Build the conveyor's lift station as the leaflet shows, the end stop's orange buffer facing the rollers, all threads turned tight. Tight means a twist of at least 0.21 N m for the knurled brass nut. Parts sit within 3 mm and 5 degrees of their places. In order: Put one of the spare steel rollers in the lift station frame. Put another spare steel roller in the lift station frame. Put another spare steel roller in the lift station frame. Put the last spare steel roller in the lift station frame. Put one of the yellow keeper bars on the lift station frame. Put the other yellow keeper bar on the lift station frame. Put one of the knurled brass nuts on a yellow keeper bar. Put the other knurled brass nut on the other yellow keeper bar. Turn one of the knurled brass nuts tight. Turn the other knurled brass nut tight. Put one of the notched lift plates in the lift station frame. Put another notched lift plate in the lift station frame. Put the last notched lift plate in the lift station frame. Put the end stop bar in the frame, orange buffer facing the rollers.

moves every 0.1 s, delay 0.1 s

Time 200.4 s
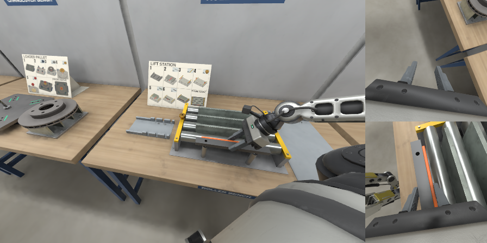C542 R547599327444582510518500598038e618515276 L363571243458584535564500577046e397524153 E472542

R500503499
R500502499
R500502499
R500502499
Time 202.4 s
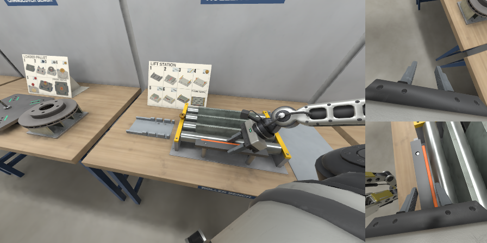C542 R547604327444582510518500598045e618516279 L363571243458584535564500577046e398524153 E472542

R501478500
R503465499
R506457498
R513454497e502489468
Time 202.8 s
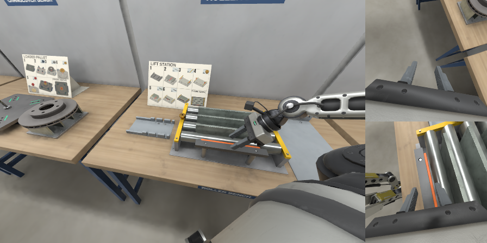C542 R548593327444582510518500598045e618513274 L363571243458584535564500577046e398524153 E472542

R520455497e502492465
R524457496e500493466
R525461495e499495469
R521469496
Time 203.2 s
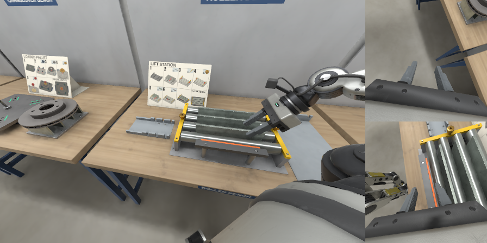C542 R557574325444582511518500598045e619508260 L363571243458584535564500577046e398524153 E472542

R515479498
R507490499
R502497500
hold
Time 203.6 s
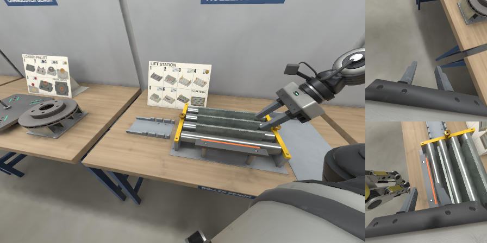C542 R562566324444582510518500598045e618508253 L363571243458584535564500577046e398524153 E472542

hold
hold
hold
hold
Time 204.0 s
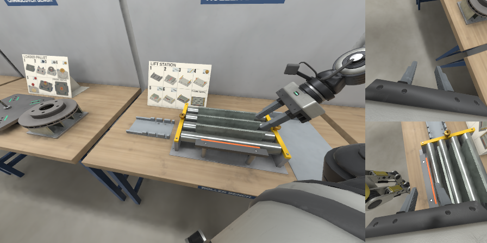C542 R562566324444582510518500598045e618508253 L363571243458584535564500577046e398524153 E472542

hold
hold
hold
hold
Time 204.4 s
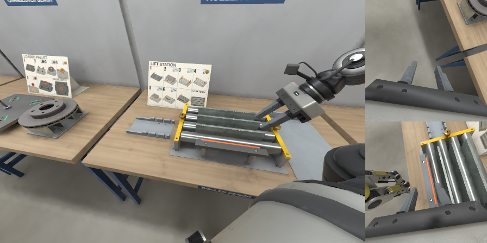C542 R562566324444582510518500598045e618508253 L363571243458584535564500577046e398524153 E472542

done
